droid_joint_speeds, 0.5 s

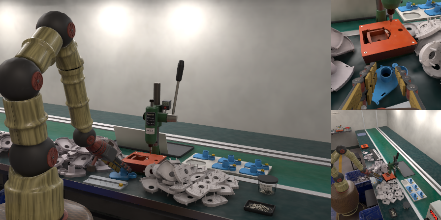R joints -12 -13 58 115 31 -31 -13, 552 31 46, 75 -12 -65, -16 -99 0, 44. Torso joints 72. Base. Camera -725 -763 596, 89 42 -20, 43 -90 3

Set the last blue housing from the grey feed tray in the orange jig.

[0.00, 0.01, 0.00, -0.01, 0.00, 0.00, 0.00, 0.88, 0.000, 0.000, 0.000, 0.000]
